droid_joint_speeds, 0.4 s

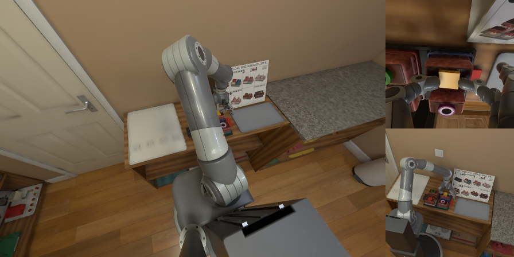R joints -12 44 -50 106 18 65 21, 499 -230 82, -13 1 -99, -5 -100 0, 32, tips 0 -30 158, 30 101 173, 0 26 160, -30 100 174. Torso joints 794. Base. Camera 6 133 790, 51 -19 -84, -34 -94 0

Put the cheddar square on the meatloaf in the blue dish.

[0.01, 0.01, 0.00, -0.02, -0.02, 0.03, 0.00, 0.80, 0.000, -0.008, 0.002, 0.000, -0.003, 0.000, 0.000, 0.010, 0.006, 0.000, 0.000, 0.000, 0.000, 0.000, 0.000, 0.000]
